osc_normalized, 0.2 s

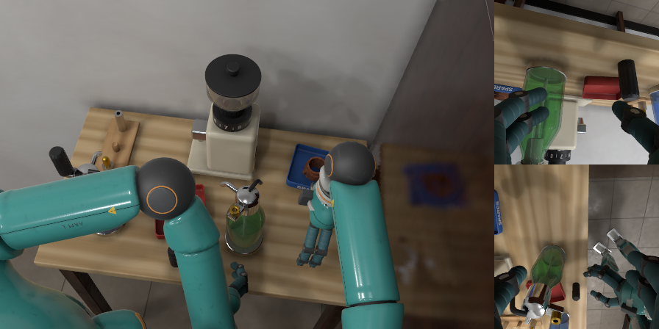R 534 -56 282, -8 8 -99, -71 -70 0, 110, tips 0 -64 146, 12 63 147, -12 63 147. L 385 37 106, 46 62 -64, -81 59 -1, 70, tips 0 48 145, 12 -40 147, -12 -38 147. Base. Camera 164 -258 1142, 37 38 -85, 76 -64 4

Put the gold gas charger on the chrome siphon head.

[0.035, 0.030, -0.110, 0.141, 0.122, -0.119, -0.75, 0.000, 0.000, 0.000, 0.000, 0.000, 0.000, 0.000, 0.000, 0.000, -0.106, 0.271, -0.053, -0.124, 0.066, 0.364, 0.19, 0.000, -0.033, 0.000, 0.000, 0.044, 0.000, 0.000, 0.044, 0.000, 0.000, 0.000, 0.000]
